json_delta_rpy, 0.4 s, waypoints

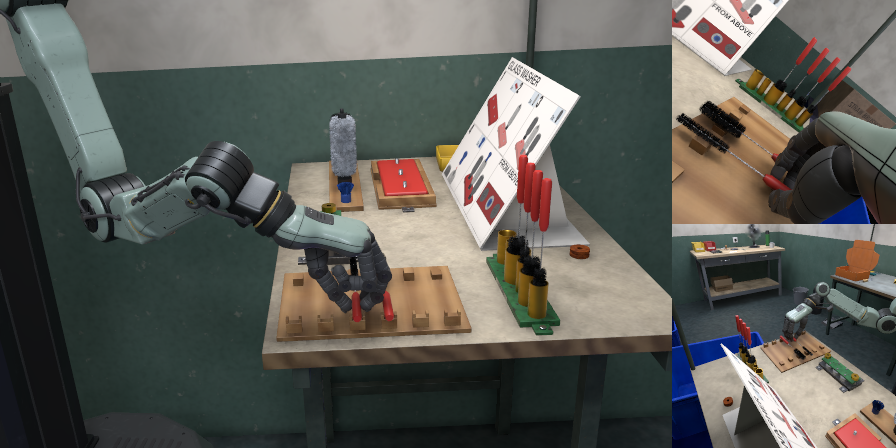R 635 -288 888, 21 3 -98, 97 11 21, 10, tips 19 42 148, 31 71 149, 8 71 149, -14 49 78. Base. Camera 713 -1136 1349, -11 92 -38, 99 10 -5

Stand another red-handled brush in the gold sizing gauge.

{"arm": {"position": {"x": 5.0, "y": 0.0, "z": 26.9}, "rotation": {"roll": -1.8, "pitch": -0.3, "yaw": 0.3}, "grip": 0.00, "thumb": {"thumb_x": 0.7, "thumb_y": 8.0, "thumb_z": -2.4}, "index": {"index_x": -1.1, "index_y": -3.4, "index_z": -0.8}, "middle": {"middle_x": -0.1, "middle_y": -3.7, "middle_z": -1.1}, "ring": {"ring_x": 0.0, "ring_y": 0.5, "ring_z": -5.6}}, "base": {"forward": 0.2, "left": 0.0, "turn_left": 0.0}}
